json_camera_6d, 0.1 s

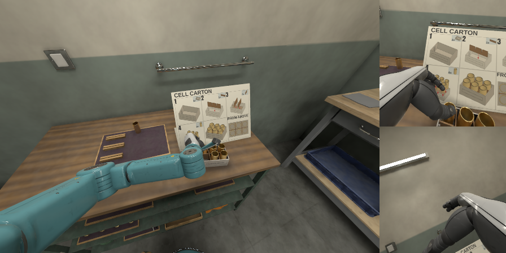R 47 -215 168, -84 -12 52, 37 -83 41, 96, tips 15 -12 123, 21 106 124, 4 106 125. L 54 73 580, 53 20 82, 63 55 -54, 28, tips 15 -17 124, 15 -75 126, 7 -44 69. Base. Camera 545, 0 -74 -67
{"right": {"position": [0.047, -0.215, 0.168], "rotation": [-0.385, -0.543, -0.747, 0.373, -0.831, 0.412], "gripper": 0.096, "thumb": [0.015, -0.012, 0.123], "index": [0.021, 0.106, 0.124], "middle": [0.004, 0.106, 0.125]}, "left": {"position": [0.054, 0.073, 0.580], "rotation": [0.560, -0.812, -0.167, 0.635, 0.550, -0.543], "gripper": 0.028, "thumb": [0.015, -0.017, 0.124], "index": [0.015, -0.075, 0.126], "middle": [0.007, -0.044, 0.069]}, "base": [0.000, 0.000, 0.000]}

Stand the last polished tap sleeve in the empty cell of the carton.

{"right": {"position": [0.047, -0.215, 0.169], "rotation": [-0.385, -0.543, -0.746, 0.373, -0.831, 0.412], "gripper": 0.096, "thumb": [0.015, -0.012, 0.123], "index": [0.021, 0.106, 0.124], "middle": [0.004, 0.106, 0.125]}, "left": {"position": [0.015, 0.047, 0.569], "rotation": [0.597, -0.787, -0.156, 0.652, 0.589, -0.477], "gripper": 0.031, "thumb": [0.015, -0.015, 0.124], "index": [0.015, -0.078, 0.125], "middle": [0.007, -0.044, 0.073]}, "base": [0.000, 0.000, 0.000]}
